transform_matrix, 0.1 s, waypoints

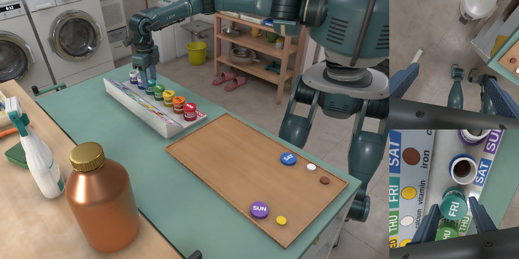R 258 -648 60, -1 -1 -100, -100 -7 1, 48. L 446 242 235, 0 0 -100, 0 -100 0, 110. Base. Camera 1046 -31 596, -69 -38 -62, -45 89 -5
right matrix: 0.073 -0.997 -0.008 0.258 -0.997 -0.073 -0.010 -0.648 0.009 0.009 -1.000 0.060; gripper: 0.048
left matrix: 1.000 0.002 -0.001 0.446 0.002 -1.000 0.000 0.242 -0.001 0.000 -1.000 0.235; gripper: 0.110
base: 0.000 0.000 0.000

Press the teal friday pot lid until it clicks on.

right matrix: 0.073 -0.997 -0.007 0.258 -0.997 -0.073 -0.018 -0.648 0.018 0.009 -1.000 0.060; gripper: 0.040
